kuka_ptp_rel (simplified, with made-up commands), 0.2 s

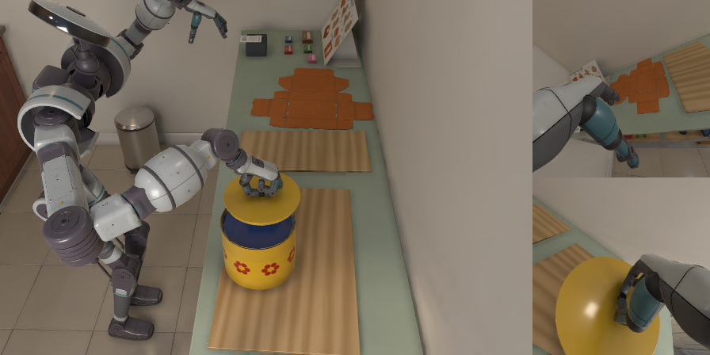R joints 110 69 -80 116 69 -72 44, 692 -320 281, -2 0 -100, 100 9 -2, 4, tips 24 40 133, 27 72 135, 9 56 79. L joints 1 65 64 135 71 -109 37, 404 554 370, 0 0 -100, -92 -38 0, 119, tips 21 14 152, 30 -130 154, 6 -130 154. Torso joints 492. Base. Camera 796 -1473 1373, -6 75 -66, 100 6 -2

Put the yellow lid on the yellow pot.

R: PTP_REL {A1 -1.59, A2 2.07, A3 -0.22, A4 0.58, A5 -0.98, A6 1.50, A7 -0.23}
R: GRIP(0.0)
R: SET_index({index_x -1.0, index_y 0.7, index_z 0.4})
L: PTP_REL {A1 -0.01, A2 0.03, A3 -0.05, A4 -0.03, A5 -0.02, A6 0.04, A7 0.02}
